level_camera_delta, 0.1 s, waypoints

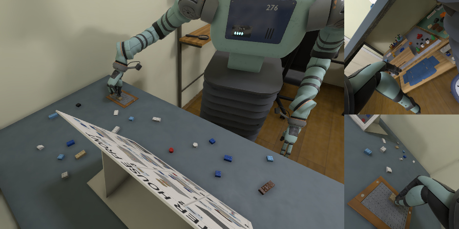R -271 460 638, -1 100 -2, -65 -2 -76, 0, tips 11 34 105, 14 41 105, 5 37 59. L 474 646 453, 0 100 0, 40 0 92, 81, tips 13 10 103, 18 -89 104, 3 -90 105. Base. Camera 1286, -3 68 73, 100 4 0

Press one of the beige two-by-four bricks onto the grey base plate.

R501499501502500498500t502509497i501496499m500500499 L499499500500500500500 B500500500
